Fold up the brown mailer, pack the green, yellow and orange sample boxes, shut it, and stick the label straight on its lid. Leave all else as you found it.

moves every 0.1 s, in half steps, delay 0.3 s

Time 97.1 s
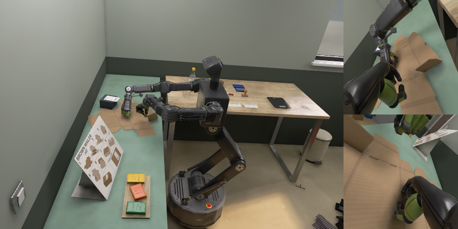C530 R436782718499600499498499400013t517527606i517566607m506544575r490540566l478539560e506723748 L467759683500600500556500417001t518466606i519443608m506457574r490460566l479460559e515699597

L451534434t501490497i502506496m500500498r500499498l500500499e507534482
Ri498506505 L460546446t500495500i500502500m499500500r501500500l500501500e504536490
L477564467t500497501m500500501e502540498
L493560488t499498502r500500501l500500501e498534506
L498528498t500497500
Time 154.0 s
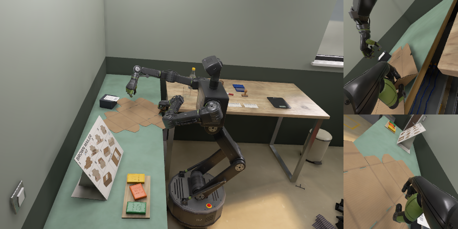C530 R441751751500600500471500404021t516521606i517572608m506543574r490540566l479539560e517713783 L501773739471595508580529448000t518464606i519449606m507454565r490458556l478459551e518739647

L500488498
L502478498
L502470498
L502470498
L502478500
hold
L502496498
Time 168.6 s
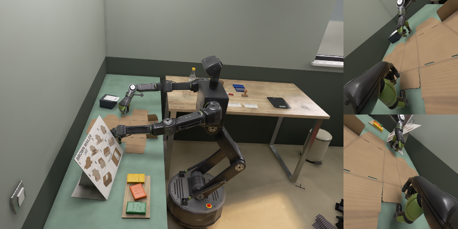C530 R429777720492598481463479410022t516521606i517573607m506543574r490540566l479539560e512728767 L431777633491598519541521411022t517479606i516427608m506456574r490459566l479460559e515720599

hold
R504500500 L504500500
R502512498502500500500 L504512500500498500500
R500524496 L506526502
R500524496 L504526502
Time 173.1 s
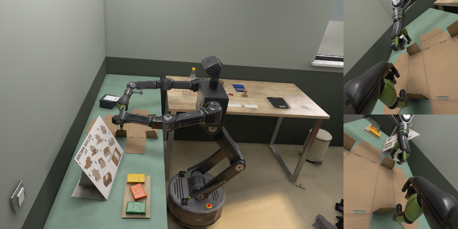C530 R429763701492598482463480409022t516521606i517573607m506543574r490540566l479539560e508722761 L430763652491598519543521412022t516479607i517427608m506456574r490459566l479460559e514713599

R542496502504496500500t501505500i500495500 L521498521494504498500t501495500i501505500e500486502
R584492504508490500500 L538500540488506495500
R602490507510488502500 L546498548484506495500i501505500
R602490507510488500500i500497500 L546498548486506495500i500503500
R600494504510488498500t500501500e532490555 L546498548486508495500i500502500
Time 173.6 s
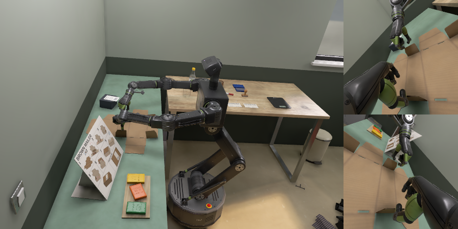C530 R437762701492598484466483408017t517524606i517570607m506543574r490540566l479539560e512722770 L434763656493599515541517410017t517476607i517430608m506456574r490459566l479460559e514710599

R598494502510488498500t500497500i500499500e530486549 L544502546486508493500t500503500i500501500
R596492502510488500500t500501499i501496499m500500499r500500499l500500499e528488543 L542506542488506493500t500499499i501504499m500500499r500500499l500500499
R598494504510488500500t500502500i500499500m500501500r500501500e528490539 L543512534490506496500i500501500m501500500r500501500l500501500
R598492502510488498500t500504499i500497499m500500499r500500499 L539526520494504498500t500496499i500503499m500500499r500500499
R594494502510488500500t500500501i500501501m500500501r500500501 L538540508t500499500i499499500m500500501r500500501
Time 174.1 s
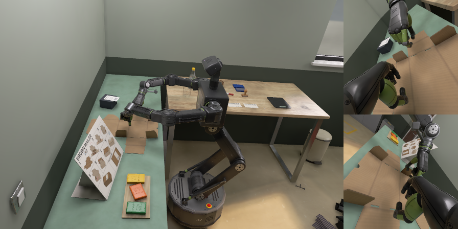C530 R464760703492599493476491403015t517525606i517567607m506543574r490540566l479539560e521720786 L445764668499600503535503407015t517475607i518434608m506456574r490459566l479460559e513704601

R574512501508490506500t500500501 L536550500
R554528500505494512500l500500501 L532548497e503514488
R530522499502496510500 L520528499
hold
R502498498500500500500
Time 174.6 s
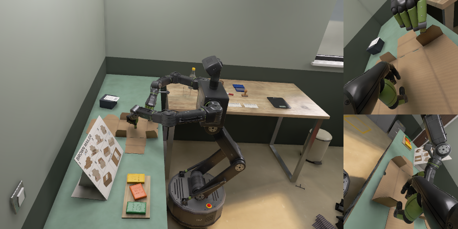C530 R485762704487599500485498401012t517527607i518566608m506543574r490540566l479539559e528719794 L455775671500600500534500406012t517473606i517434607m506456575r490460566l479461560e514706598

L502498498
hold
hold
R502498500
R496506502500498498500 L502508498
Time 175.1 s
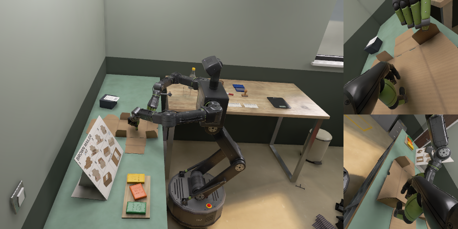C530 R486763704486599500486498401012t517528607i518566608m506543574r490540567l478539560e529719795 L456776671500600500534500406012t517473606i517434607m506456575r490460566l479461560e514706598

R484520503500498492500 L502528496
R484532503500498492500 L502538496
R492538500 L502532498
R500530498 L502518500
R504514500 Li500499501
R500502500500500500500 Lt500500501
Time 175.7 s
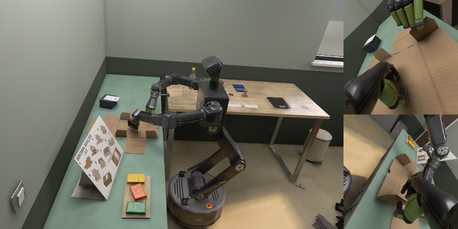C530 R483769705490600500487498401012t517528607i518566608m506543574r490540567l478539560e528722793 L456782670500600500534500406012t517473606i517434607m506456575r490460566l479461560e514710598

Li500499502
hold
Li499498502
Lt500500501
R498500500
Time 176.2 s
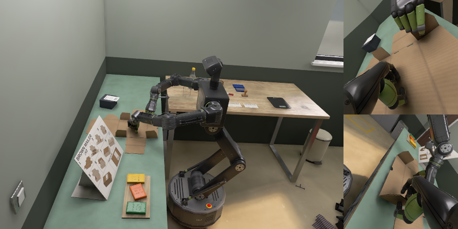C530 R483772705490600500487498401012t517528607i518566608m506543574r490540567l478539560e528723793 L456783670500600501534501406012t518472606i518435607m506456575r490460566l479461560e514711598

Lt500500502
Li499497503
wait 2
Rt500505500i500495500 L504516498
L504522498i499496503
Ri500495500 L504524498
Rt501498499i501495500 L504528498
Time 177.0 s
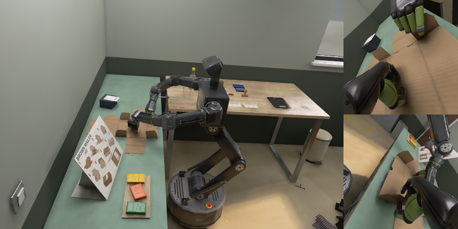C530 R483772705490599500487498401011t517528607i518565608m506543574r490540567l478539560e528723793 L456782670499600501534501406011t517472606i518435607m506456575r490460566l479461560e514711598

Ri501495500
Ri501495500 Li499495503
Ri501495500
R496498500t499500500i500495500
R484494501500498496500i500499499 Li498495504
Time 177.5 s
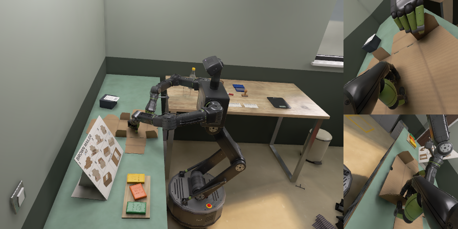C530 R483772705490599500487498401007t518528606i519557608m506543575r490540567l478539560e528723793 L456783670499600501534501406011t517472606i518435607m506456575r490460566l479461560e514711598

R472492503500496490500t500506498i500496497m500500499r500500498l501500499 Lt499501503
R466494500501496488500t500504500i500497499m499500500r500500499l501500500e477492477
R466496498500496490500t500505500m499500500 Li498494504
R464498498500494490500t500504501i500499501m500500501r500500501
R464500498500494490500t500505500
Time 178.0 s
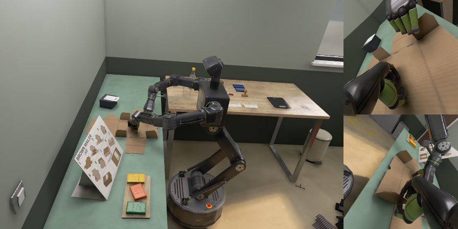C530 R480771705495600500489499401002t517531606i519553607m506543574r490540566l479539560e526723791 L456783670499600501534501406011t517472606i518434607m506456575r490460566l479461560e514711598

R462504496500496490500t500505500
R462510496500496490500t500502499i500498499 Lt500502503i498493505
R464514496500496490500t501508495i502491494m500500497r500500497l500500498
R468518497500496490500t502514491i503486490l500500497
R470522499500498490500t502516490i503485489m500500497r500500497
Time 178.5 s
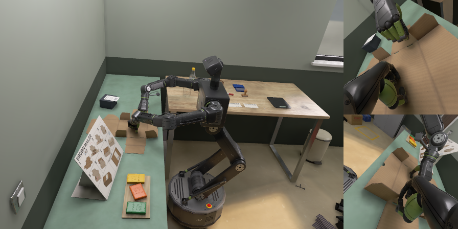C530 R469772704505600500494500400000t517538606i519551608m506543575r490540566l479539560e518723781 L456783670499600501534501406011t517472606i518435607m506456575r490460566l479461560e514711599

R474524499500500490500t502516491i503486491m500500497r500500497l501500497 Li498492505
R478522499502500490500i503487490m500500497r500500497
R482520499502500492500t502517490m500500497r500500497l501501498
R490512500t502513493i502490493m500500497r500500497l500500498
Rt501508496i501494496m500500497l500500498 Li498491505
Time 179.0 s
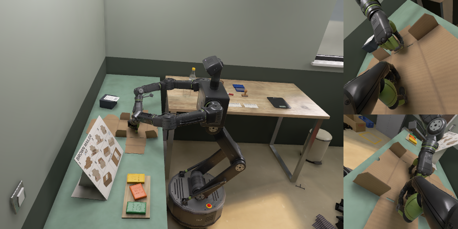C530 R462777704515599501496501400000t518539606i520549607m506543570r490540562l479540556e513726770 L456783670499600501534501406011t517472606i518435607m506456575r490460566l479461560e514711598

R500500500t501503498i501499498m500500497r500501497l500500498
Rt500500499i500501500m500500497r500501497l500501498
Rm500501498r500501499 Lt499502504
Rm500501500r499502500l500501500 Li497490506
Rm500501502r499501502l500500501
